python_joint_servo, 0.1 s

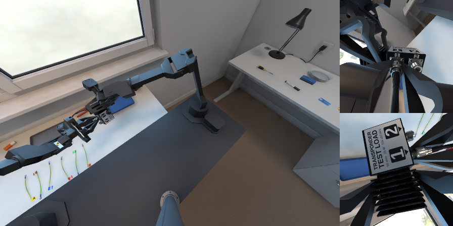R joints 65 21 83 -27 41 65, 355 24 249, 51 40 -76, -33 91 26, 60. L joints 48 8 133 147 40 -55, 324 69 229, 35 -91 -24, -32 13 -94, 19. Camera -154 -44 752, 41 -34 -85, -64 -77 0
right.servo_j([1.138, 0.369, 1.453, -0.466, 0.723, 1.139])
right.gripper.move(0.060)
left.servo_j([0.842, 0.132, 2.316, 2.571, 0.699, -0.956])
left.gripper.move(0.019)

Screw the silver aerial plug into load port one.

right.gripper.move(0.050)
left.servo_j([0.840, 0.134, 2.316, 2.569, 0.705, -1.091])
left.gripper.move(0.009)
